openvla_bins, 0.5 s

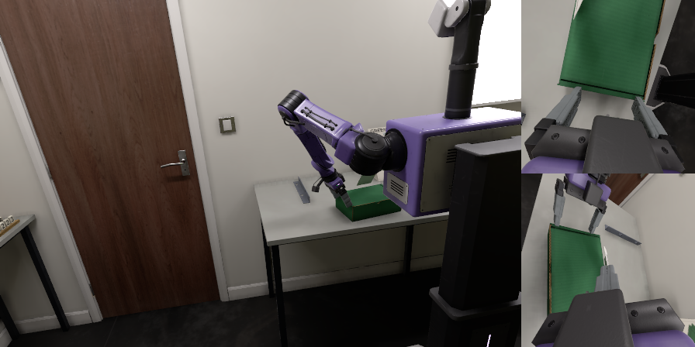R 512 -20 1346, -67 46 58, -24 -88 41, 0. L 359 114 1349, 50 77 40, 27 30 -92, 94. Base. Camera 695, -10 -93 -35

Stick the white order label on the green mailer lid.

132 153 130 127 125 126 0 128 128 128 128 128 128 255 128 128 128
